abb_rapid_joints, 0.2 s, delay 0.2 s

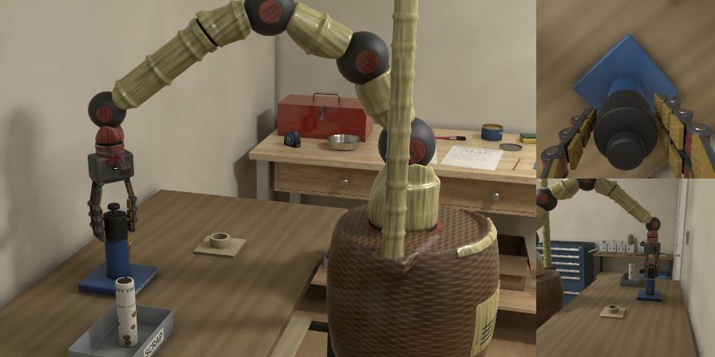R joints -35 29 23 75 0 53 57, 580 389 994, 1 0 -100, 37 93 0, 66. Torso joints 257. Camera -572 1493 1628, 52 -79 -31, -83 -55 0
MoveAbsJ [-35.4,28.8,23.3,74.6,-0.5,52.8,57.2], vmax, fine, tool0;
g_MoveTo 66.1;
Set_torso [257.4];

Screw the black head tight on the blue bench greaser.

MoveAbsJ [-35.3,28.9,23.3,74.4,-0.2,53.1,7.2], vmax, fine, tool0;
